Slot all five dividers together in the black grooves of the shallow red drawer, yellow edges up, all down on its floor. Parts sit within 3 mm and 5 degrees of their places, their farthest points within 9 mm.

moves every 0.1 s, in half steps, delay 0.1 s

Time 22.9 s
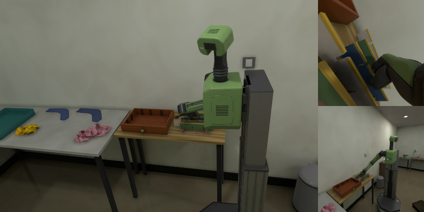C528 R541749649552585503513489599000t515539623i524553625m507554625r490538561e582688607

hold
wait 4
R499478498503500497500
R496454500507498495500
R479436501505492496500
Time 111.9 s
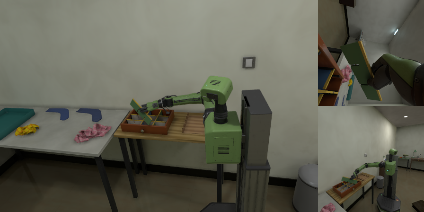C528 R438716652416528547446466423000t515540623i524554625m506554625r490536564e561703632

R489488562499538513500
R489486557500538511500
R488490554497538510500
R487488556497538510500
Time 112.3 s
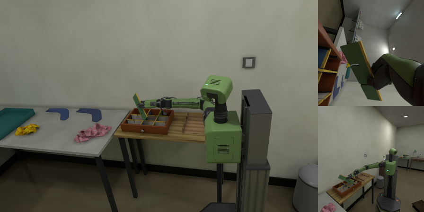C528 R437713665430522567430460441000t515540623i524554625m506554625r490536564e557713629

R486488554496538508500
R487490552493540505500
R485492546490538502500
R482494543487538500500
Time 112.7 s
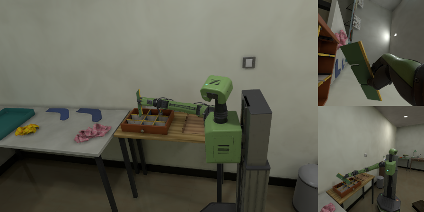C528 R435712677450523583419455464000t515540623i524554625m506554625r490536564e546722624

R475500537483536496500
R473504531480532493500
R472510521479528489500
R471516515475524486500
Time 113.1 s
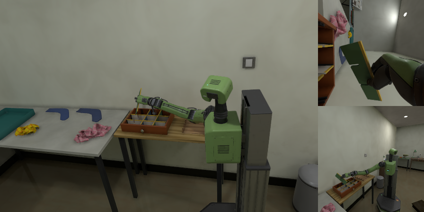C528 R431713684472536589411455490000t515540623i524554625m506554625r490536564e529725617

R471524507472520483500
R470530500470518481500
R472534489469514480500
R473538480469510480500
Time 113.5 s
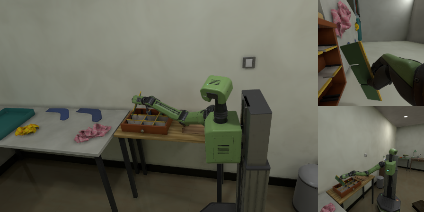C528 R425719685490556582406467510000t515540623i524554625m506554625r490536564e513721611

R475538473471506479500
R477536472473504480500
R483528472477502483500
R489522476482502487500
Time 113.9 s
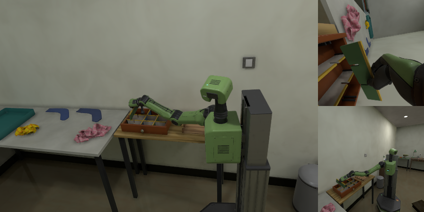C528 R421728679502572570403484519000t515540623i524554625m506554625r490536564e503715606

R494512485491500493500
hold
hold
hold
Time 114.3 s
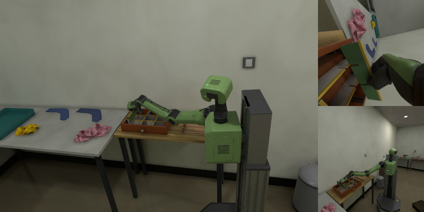C528 R420730677506575565403490520000t515540623i524554625m506554625r490536564e501713605

R505500507497502497500
R509504512494504496500
R506510511
R503516503499500498500
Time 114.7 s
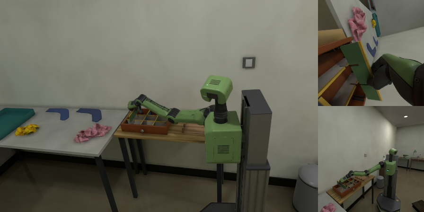C528 R421731678508577563403493522000t515540623i524554625m506554625r490536564e500711605

R500516500
R499514498
R500512500
R502510499
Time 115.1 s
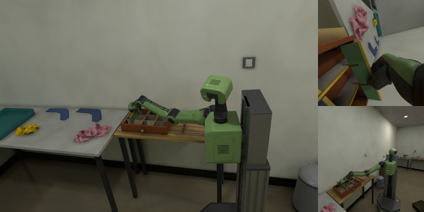C528 R421734678509577563403493522000t515540623i524554625m506554625r490536564e500712605

hold
hold
R500502500
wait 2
R498502494501500502500
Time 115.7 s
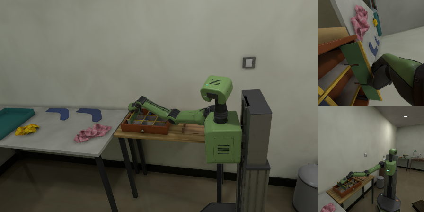C528 R421735678509577564403493522000t515540623i524554625m506554624r490536564e501713605

R496504491
R496506491501500502500
R498508494
R503508507
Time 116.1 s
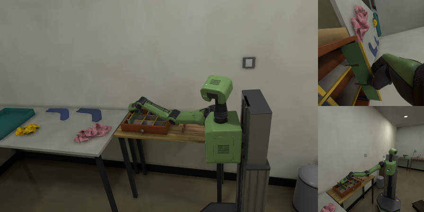C528 R421736678508577564403492522000t514540623i523554625m506554625r490536564e502715605

R504508518502500499500
R503510514
R503514503
R498516490498500501500
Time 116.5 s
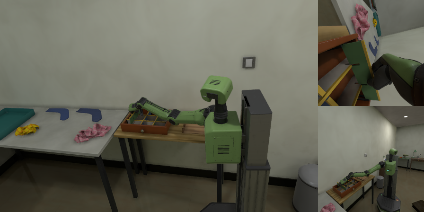C528 R421737679507576565403491521000t515540623i524554625m506555625r490536564e502714605

R494514479496500501500
R494512483
R498514494
R501512508501500497500
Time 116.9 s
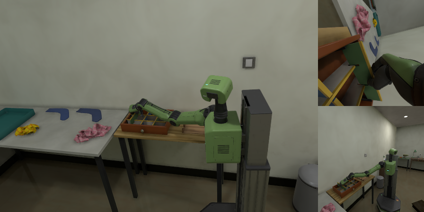C528 R422740678507577564403491522000t514540623i523554625m506555625r490536564e502716605

R504510516
R502510512
R501512504
R498512494498500501500
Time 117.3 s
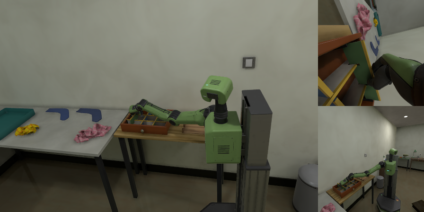C528 R421741679507576564403491522000t515540623i523554625m506555624r490536564e502715605

R494510483
R494508485498500501500
R498506494
R500508500
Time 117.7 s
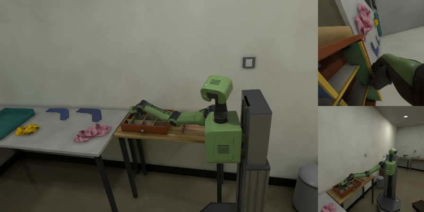C528 R421743678507577563403491522000t514540623i523554625m506555624r490536564e502717605

R501510504
R499510503
R498504501
R500502500
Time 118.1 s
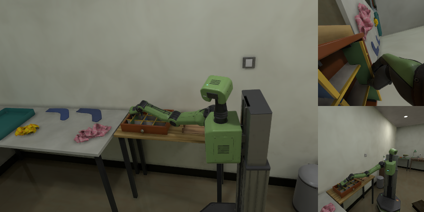C528 R421744678507577563403491522000t514540623i523554625m506555624r490536564e502716605

hold
hold
R500510500e500514500
R500524500e500528500
R500536500e500538500
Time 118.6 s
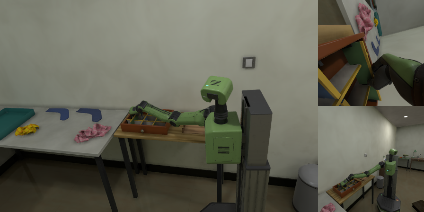C528 R421746678507577563403491522000t514540623i523554625m506554624r490536564e502719605

R500534500e500532500
R500522500e500518500
hold
hold
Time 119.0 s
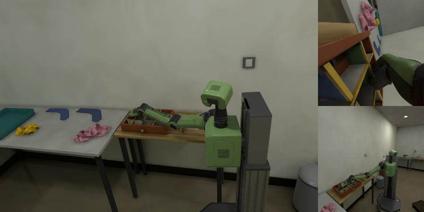C528 R421749678507577563403491522000t514540623i523554625m506554624r490536564e502723605

Rt502514495i499493497m500493497r500499501
R500504500t501505498i499497499m500498499
Rt500499500i500501500m500501500r500500499
R500502500t500498500i500502500m500502500r500501499
Rt500497500i500503500m500503500
Rt500496500i500504500m500504500
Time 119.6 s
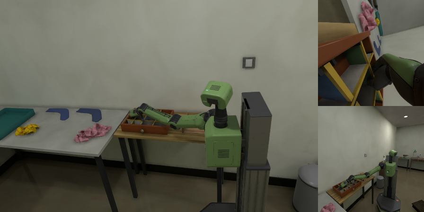C528 R421750678508577563403491522005t514537623i524556625m506557624r490536564e502723605

Rt501491500i500509500m500509500r500502501
Rt501492501r500503502
Rm500506501r500503502
Ri500503501
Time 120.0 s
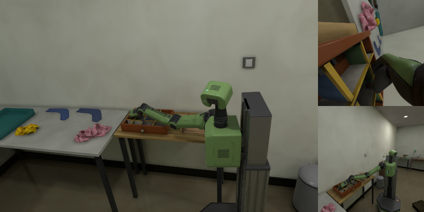C528 R421750678508577563403491522022t515529624i524565625m506565625r490539565e502723605

R500496500r500501501
R500486500r500501500e500486500
R500470500e500470500
R500454500e500458500
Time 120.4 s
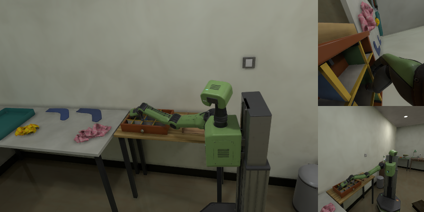C528 R421747678507577563403491522024t515528624i524566626m506566625r490540566e502720605

R502444499502500499500e501456502
R502448499e501456502
R500452500500500500500e500454500
R500458500e500456500
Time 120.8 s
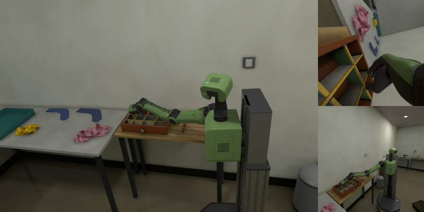C528 R421736678508577564403492522024t515528624i524566626m506566625r490540566e502711605

R500456500e500456500
R500458500e500456500
R500458500e500456500
R500458500e500458500
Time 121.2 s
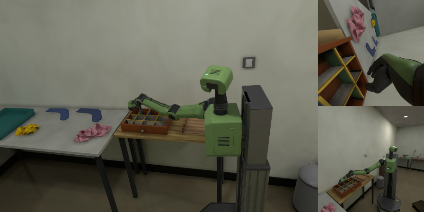C528 R421727678508577564403492522024t515528624i524566626m506566625r490540566e502702605

R500464500e502460499
R500476500e502468499
hold
hold
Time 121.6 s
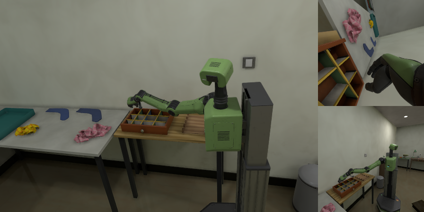C528 R421722678507577564403491522024t515528624i524566626m506566625r490540566e502695605

hold
hold
hold
hold
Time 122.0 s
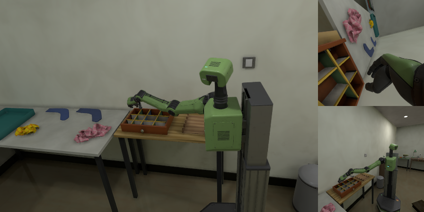C528 R421722678507577564403491522024t515528624i524566626m506566625r490540566e502695605

hold
hold
hold
hold
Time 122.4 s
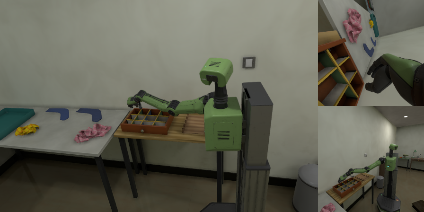C528 R421722678507577564403491522024t515528624i524566626m506566625r490540566e502695605

hold
hold
hold
hold
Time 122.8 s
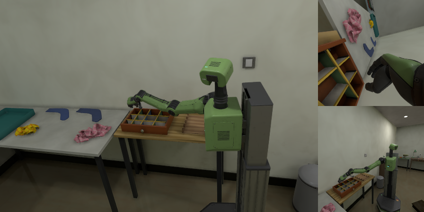C528 R421722678507577564403491522024t515528624i524566626m506566625r490540566e502695605

done
